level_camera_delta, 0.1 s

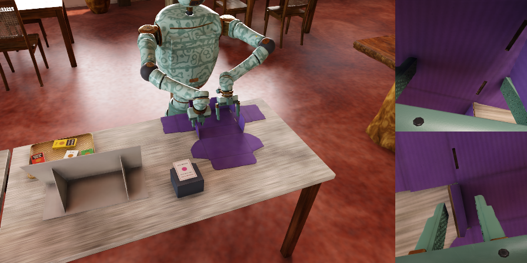R 10 950 1223, -6 95 30, 96 -2 26, 36. L 185 1003 1367, 9 95 -29, 95 0 30, 109. Base. Camera 1020, 1 63 77, 100 -1 0

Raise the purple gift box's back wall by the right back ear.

R502510493513502504500 L501504499499499499501 B500500500
